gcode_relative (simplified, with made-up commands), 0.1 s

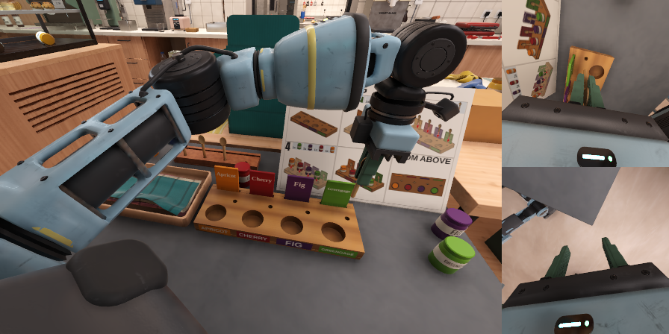R 358 -330 165, 1 0 -100, 91 -41 1, 60. L 587 85 157, -1 0 -100, -88 -48 1, 8. Base. Head 40 38. Camera 217 55 415, 60 51 -62, 64 -77 0

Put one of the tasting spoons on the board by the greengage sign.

T2 G91 G1 X0.3 Y-1.9 Z-11.5 A0.0 B0.0 C0.0 S5.1
